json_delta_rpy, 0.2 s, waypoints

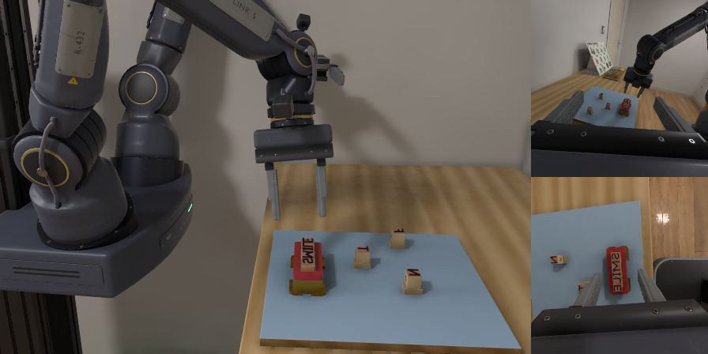R 421 -204 918, 12 -31 -94, -99 -8 -10, 56. L 413 119 1058, 27 -96 -7, -96 -28 8, 110. Base. Camera 477 -951 1236, -13 93 -34, 99 14 0

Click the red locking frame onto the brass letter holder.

{"right": {"position": {"x": -21.9, "y": 1.4, "z": 41.6}, "rotation": {"roll": 6.2, "pitch": -5.6, "yaw": 0.7}}, "left": {"position": {"x": 0.2, "y": -0.4, "z": -0.1}, "rotation": {"roll": 0.0, "pitch": -0.1, "yaw": 0.1}}, "base": {"forward": 0.8, "left": 0.1, "turn_left": 0.0}}
